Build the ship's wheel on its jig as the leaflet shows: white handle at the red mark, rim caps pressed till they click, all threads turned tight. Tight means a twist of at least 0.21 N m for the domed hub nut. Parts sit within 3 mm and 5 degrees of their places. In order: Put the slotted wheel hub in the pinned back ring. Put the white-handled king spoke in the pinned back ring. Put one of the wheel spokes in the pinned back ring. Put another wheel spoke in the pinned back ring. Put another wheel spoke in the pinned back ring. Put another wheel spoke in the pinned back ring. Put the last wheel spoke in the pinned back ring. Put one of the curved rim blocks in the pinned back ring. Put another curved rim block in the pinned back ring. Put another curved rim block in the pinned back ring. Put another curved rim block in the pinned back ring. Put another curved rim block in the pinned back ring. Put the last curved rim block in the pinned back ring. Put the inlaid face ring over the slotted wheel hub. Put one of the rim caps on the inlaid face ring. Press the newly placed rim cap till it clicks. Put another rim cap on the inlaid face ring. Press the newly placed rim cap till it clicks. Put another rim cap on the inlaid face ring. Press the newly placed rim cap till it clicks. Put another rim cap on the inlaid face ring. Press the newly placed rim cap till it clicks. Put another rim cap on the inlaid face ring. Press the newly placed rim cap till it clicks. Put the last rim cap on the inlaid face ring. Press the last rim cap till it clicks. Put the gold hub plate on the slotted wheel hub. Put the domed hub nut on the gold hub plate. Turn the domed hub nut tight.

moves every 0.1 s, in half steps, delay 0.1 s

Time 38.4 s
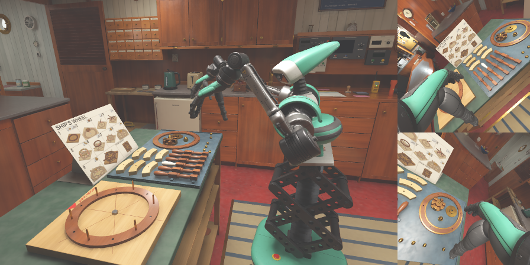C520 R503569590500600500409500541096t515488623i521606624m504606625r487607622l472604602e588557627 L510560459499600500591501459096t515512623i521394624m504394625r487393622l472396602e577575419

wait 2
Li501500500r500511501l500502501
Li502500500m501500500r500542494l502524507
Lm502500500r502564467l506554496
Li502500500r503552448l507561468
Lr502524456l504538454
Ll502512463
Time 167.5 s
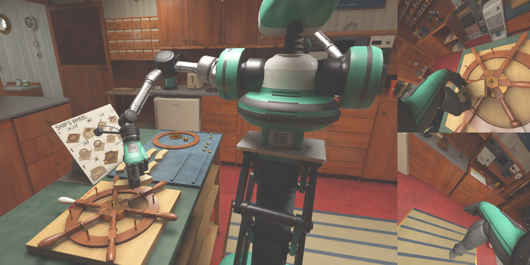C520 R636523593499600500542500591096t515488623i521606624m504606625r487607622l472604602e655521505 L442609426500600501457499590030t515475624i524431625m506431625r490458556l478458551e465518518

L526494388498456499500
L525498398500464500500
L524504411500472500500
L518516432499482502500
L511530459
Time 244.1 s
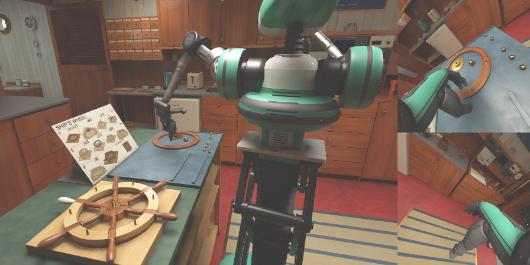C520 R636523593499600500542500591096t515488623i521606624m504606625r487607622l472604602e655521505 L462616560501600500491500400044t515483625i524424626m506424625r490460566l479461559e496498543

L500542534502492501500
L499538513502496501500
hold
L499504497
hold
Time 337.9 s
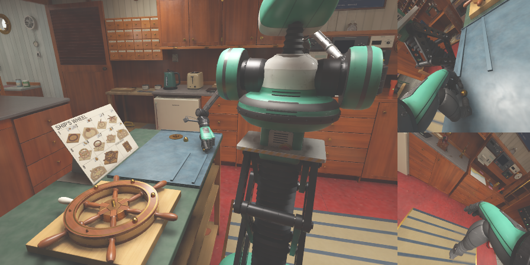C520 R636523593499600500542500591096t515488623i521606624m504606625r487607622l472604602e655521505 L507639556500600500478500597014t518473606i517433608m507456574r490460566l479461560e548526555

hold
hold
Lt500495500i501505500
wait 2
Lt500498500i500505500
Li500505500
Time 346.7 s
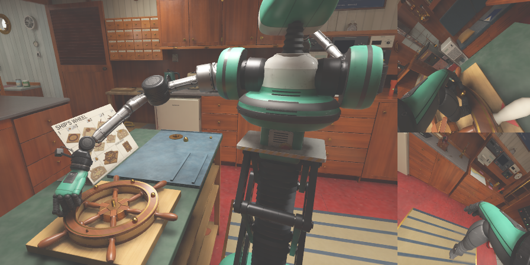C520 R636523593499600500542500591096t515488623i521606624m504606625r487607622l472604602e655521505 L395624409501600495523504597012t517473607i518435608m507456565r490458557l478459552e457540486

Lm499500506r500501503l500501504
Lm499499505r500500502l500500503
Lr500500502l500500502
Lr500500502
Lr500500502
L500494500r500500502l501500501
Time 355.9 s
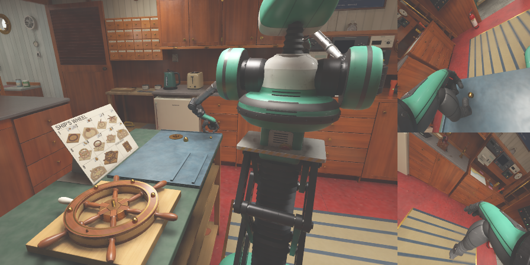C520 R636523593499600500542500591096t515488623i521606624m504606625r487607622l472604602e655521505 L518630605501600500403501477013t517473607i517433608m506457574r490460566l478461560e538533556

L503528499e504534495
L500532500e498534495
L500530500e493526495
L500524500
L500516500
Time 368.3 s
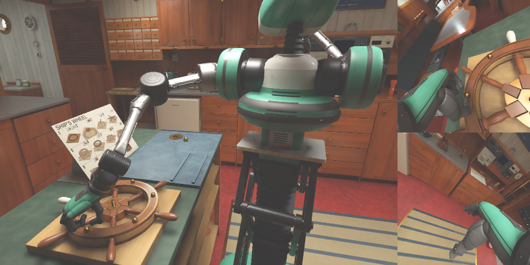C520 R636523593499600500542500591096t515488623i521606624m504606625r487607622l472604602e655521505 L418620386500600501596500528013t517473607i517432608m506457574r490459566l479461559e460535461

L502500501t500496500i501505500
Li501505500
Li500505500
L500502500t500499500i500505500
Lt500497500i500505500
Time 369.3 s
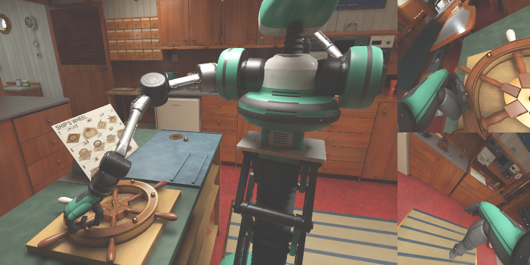C520 R636523593499600500542500591096t515488623i521606624m504606625r487607622l472604602e655521505 L418621386500600501596500528000t517464607i519447608m506457574r490459566l479461559e460535460

L502530501t500496500
L502534501
L501538503
L501540503503500499500
hold
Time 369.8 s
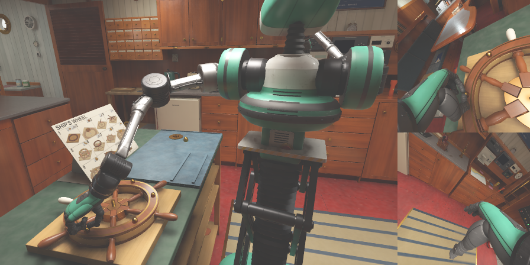C520 R637523594499600500542501591096t515488623i521606624m504606625r487607622l472604602e655521505 L418622386499600500596501528000t518464605i520447606m506457574r490459566l479461559e460536460

L499536502i499498503
L499526502
L499516502t500498500i499501501
L500514500t501492497i501507498m500500497r500500497l500500498
L500514500t502486492i502513493
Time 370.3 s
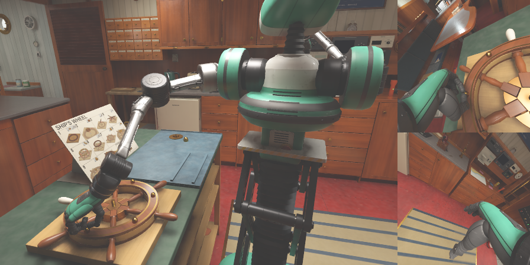C520 R637523593499600500542500591096t515488623i521606624m504606625r487607622l472604602e655521505 L418622386499600501596501528000t517463605i519446606m506457574r490459566l479461559e460536460

Lt502484492i502513493m500500497r500500497l501500497
Li502511494m500500497r500500497
L499508502t502487494m500500497
L499486502t501496500i500503498m500500499r500500499
L499458502t499511504i498485503m500500502r500500502l500500502
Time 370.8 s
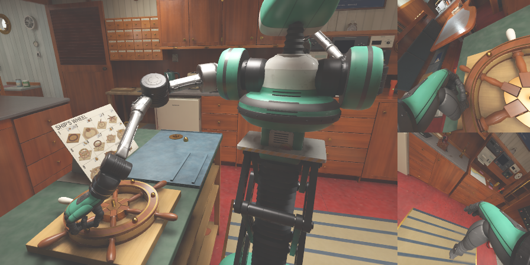C520 R637523593499600500542500591096t515488623i521606624m504606625r487607622l472604602e655521505 L418622386499600501596500528000t517460604i520449605m506457569r490460562l479461556e460536460

L499434497t498523504i496473503m500500505l500500503
L500432500t498524503
L502456501i498484501r500500502l500500502
L502484501r500500502
Li500498500
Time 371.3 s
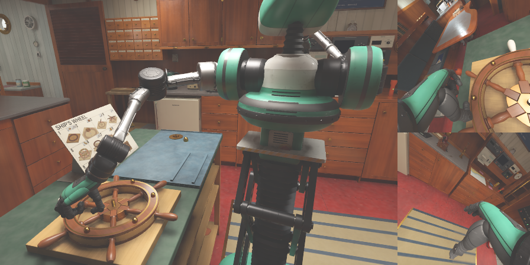C520 R636523593499600500542500591096t515488623i521606624m504606625r487607622l472604602e655521505 L418609386500600501596500528028t516483608i516423608m506457573r490460564l479461559e458531464

Lt500501500m500500501
hold
hold
Lt500501501i500499502
Lt501504507i500493509m499499511
Lt504513514i502483515m498490532
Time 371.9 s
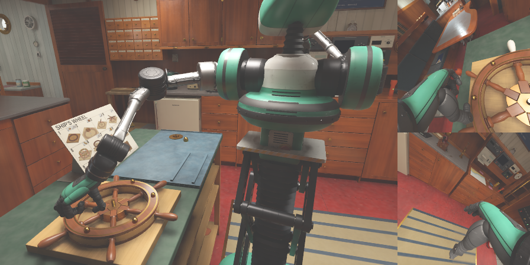C520 R636523593499600500542500591096t515488623i521606624m504606625r487607622l472604602e655521505 L418609386500600501596500528032t516485608i516420610m506457575r490460566l479461560e458531464

Lt500521514i504476512m499461546
Lt497522508i507483506m501440538
Lt498513502m502455519
Lt499505499i504499500m502474502
Lt500503499i502499500m500489499
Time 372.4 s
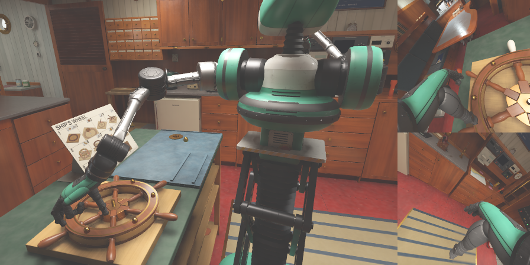C520 R636523593499600500542500591096t515488623i521606624m504606625r487607622l472604602e655521505 L418609386500600501596500528096t515510624i522395624m506402626r490460566l479461560e458531464

hold
Lm500496500
L503500520500504500500t500488501i500511501m500509500
L510500557500508500500t500482502i500516501m500512500
L516502592500514500500t500484501i500514500m500512500
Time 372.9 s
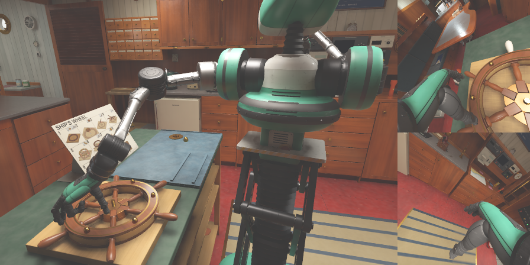C520 R636523593499600500542500591096t515488623i521606624m504606625r487607622l472604602e655521505 L419609389500600501596500527091t515506624i524401625m506399625r490460566l479461560e458530465

L520502613500518500500t500487500i500511500m500512500
L521504622500520500500t500488500i500512500m500512500
L522504625500524500500t500495500i500506500m500512500
L522504625500526500500t500496500i500505500m500505500
L524504625503528499500t500497500i500503500m500505500
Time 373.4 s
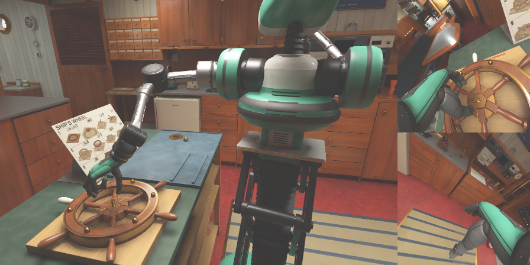C520 R636523593499600500542500591096t515488623i521606624m504606625r487607622l472604602e655521505 L424610419499600500600501509055t515488624i524418625m506418625r490460566l479461560e456529490

L524506625503530499500t500493500i500505500m500502500l500500499
L524506627501532498500t500499500i500502500l500501500
L524506627501532498500t500495500i500503500m500503500l500500499
L524504627503534499500t500502500i500499500m500501500l500500501
L522504625502536501500
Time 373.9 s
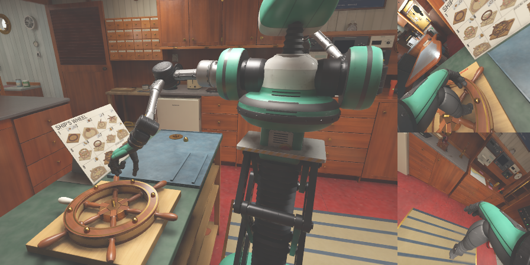C520 R636523593499600500542500591096t515488623i521606624m504606625r487607622l472604602e655521505 L431611452500600500598500481046t515483624i524423625m506422625r490460566l479461559e463529515

L522506625501536498500e556496582
L523504623501536498500e562498578
L523504623501536498500e567496571
L524506625502538501500
L524504625502538501500
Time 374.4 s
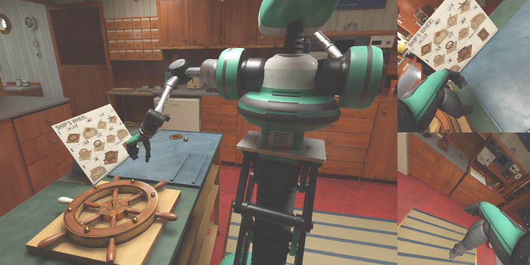C520 R636523593499600500542500591096t515488623i521606624m504606625r487607622l472604602e655521505 L437612485500600500587500450049t515485624i524421625m506422625r490460566l479461560e478527537

L523504623501538498500
L521504622501538498500
L523504623502538501500e575486540
L523504623500536500500e577490534
L523504623500536500500
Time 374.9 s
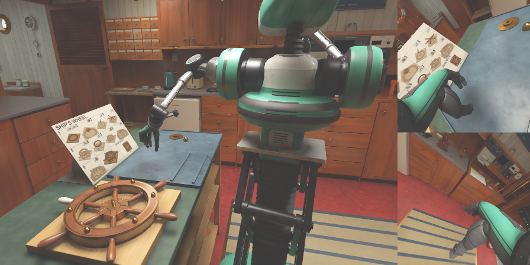C520 R636523593499600500542500591096t515488623i521606624m504606625r487607622l472604602e655521505 L444613518500600500564500423049t515485624i524421625m506422625r490460566l479461560e498523550

L522502625501536498500
L523504623503536499500
L523504623502534501500
L523504623500534500500e544496508
L522502625500532500500e538504506
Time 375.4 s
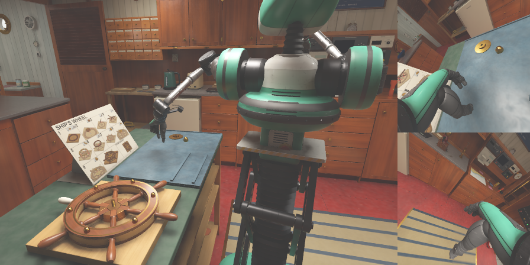C520 R636523593499600500542500591096t515488623i521606624m504606625r487607622l472604602e655521505 L450614551500600500536500407049t515485624i524421625m506422625r490460566l479461560e514519555

L521502624502530501500e528508505
L523502623502530501500e518508503
L523504623500528500500e512512502
L521502622500526500500
L522502620502524501500
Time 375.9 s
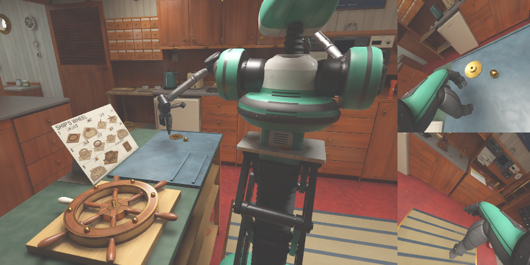C520 R636523593499600500542500591096t515488623i521606624m504606625r487607622l472604602e655521505 L456615585501600500508500400049t515485624i524421625m506422625r490460566l479461560e522521557

L520502615502522501500
L519510602502518501500
L515520583502512501500
L510532557502508501500
L503540531502506501500
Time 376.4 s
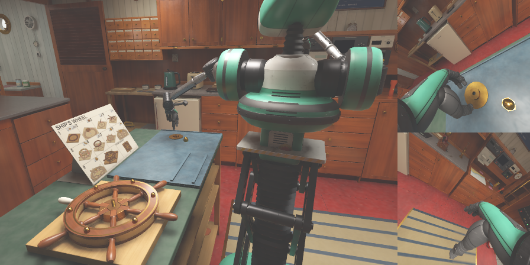C520 R636523593499600500542500591096t515488623i521606624m504606625r487607622l472604602e655521505 L461619612500600500491500400049t515485624i524421625m506422625r490460566l479461560e519527556

L498534510
L497516501
L499504497
hold
hold
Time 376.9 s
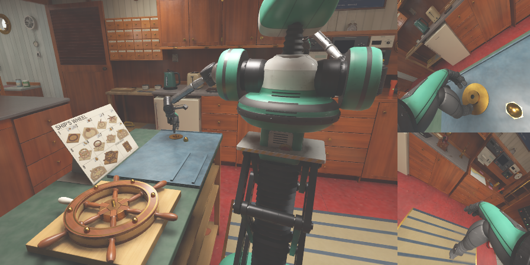C520 R636523593499600500542500591096t515488623i521606624m504606625r487607622l472604602e655521505 L461625614500600500489500401049t515485624i524421625m506422625r490460566l479461560e516533556

hold
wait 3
L502506501
L504516501501502498500
L502526501
L500532500500500500500
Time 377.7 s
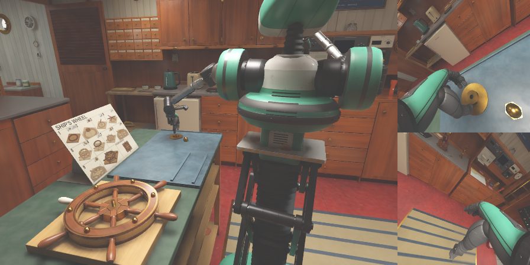C520 R636523593499600500542500591096t515488623i521606624m504606625r487607622l472604602e655521505 L462626614501600501489501401049t515485624i524421625m506422625r490460566l479461560e516534555

L500528500
L500522500
L500514500
L500508500
L500504500
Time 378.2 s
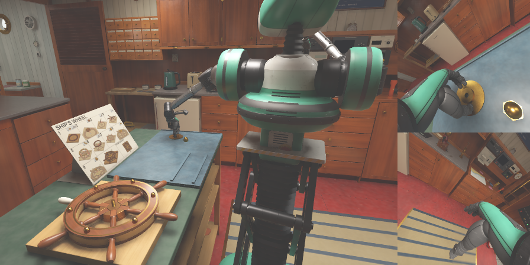C520 R636523593499600500542500591096t515488623i521606624m504606625r487607622l472604602e655521505 L462633614501600500489501401049t515485624i524421625m506422625r490460566l479461560e514539554

hold
hold
hold
Lt500495500i500505500m500505500
hold
Lt500495500m500505500
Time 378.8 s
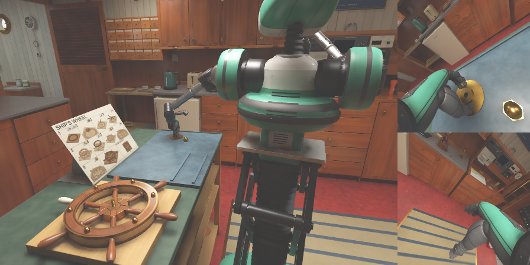C520 R636523593499600500542500591096t515488623i521606624m504606625r487607622l472604602e655521505 L462634614501600501489501401044t515483624i524424625m506424625r490460566l479461560e513539554

Lt500496500i500505500m500505500
Lt500496500m500505500
Lt500501500i500504500m500505500
Li500504500m500505500
Li500505500m501500500
Li500505500m500499500
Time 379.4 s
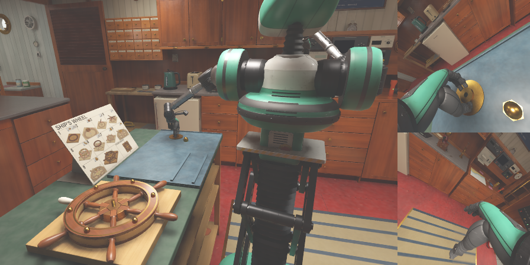C520 R636523593499600500542500591096t515488623i521606624m504606625r487607622l472604602e655521505 L462634614501600501489501401035t515481625i524430625m506431626r490460566l479461560e513539554

Lt500497500i499500500m500501500
Lt501487498i499503499m500507498r500500499l500500498
Lt501482496i499506498m500509497r500500497l501500497
Lt501482496i499508498m500508497
Lt501480495i499509497m499510496r500500497l501499497
